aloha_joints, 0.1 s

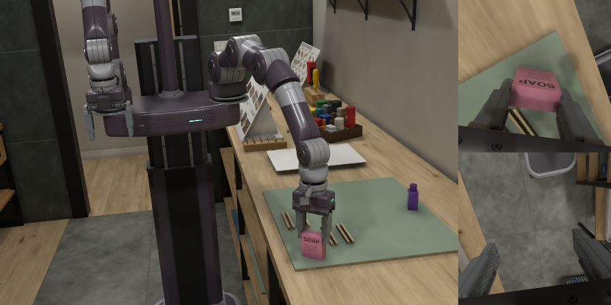R joints -5 -15 34 120 0 41 5, 307 -166 316, 0 0 -100, 0 100 0, 94. L joints 16 67 18 53 0 42 124, 556 334 71, 0 0 -100, -63 -77 0, 55. Torso joints 866. Base. Camera 1622 39 705, -94 8 -34, 11 99 -7
[0.285, 1.163, 0.313, 0.931, 0.002, 0.732, 2.170, 0.59, -0.090, -0.259, 0.587, 2.101, 0.000, 0.713, 0.090, 1.00, 0.866, 0.000, 0.000, 0.000]

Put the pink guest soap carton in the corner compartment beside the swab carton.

[0.286, 1.137, 0.320, 0.951, 0.002, 0.732, 2.168, 0.55, -0.090, -0.259, 0.587, 2.102, 0.000, 0.712, 0.090, 1.00, 0.866, 0.000, 0.000, 0.000]
